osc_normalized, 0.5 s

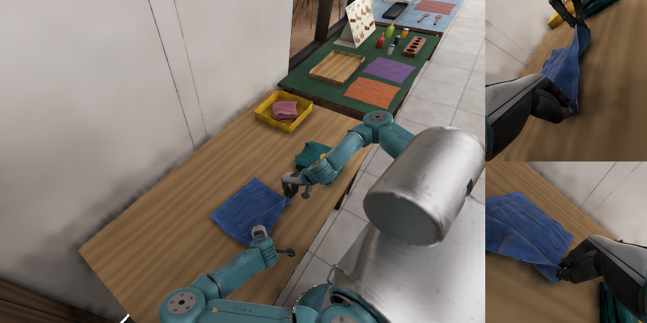R 453 -102 870, -4 8 -100, 100 2 -4, 0, tips 16 39 125, 22 53 126, 3 50 126. L 402 114 816, -1 0 -100, -85 53 1, 0, tips 15 -43 123, 21 -54 124, 4 -54 124. Base. Camera 134 378 1719, 52 -42 -75, -69 -72 -7

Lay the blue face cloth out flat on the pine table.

[-0.254, 0.049, -0.085, 0.062, -0.007, 0.179, 1.00, 0.000, 0.000, 0.000, 0.000, 0.000, 0.000, 0.000, 0.000, 0.000, -0.069, 0.134, 0.001, -0.007, 0.038, -0.185, 1.00, -0.003, 0.029, 0.009, 0.001, -0.012, 0.006, 0.000, 0.000, 0.000, 0.000, 0.000, 0.000]
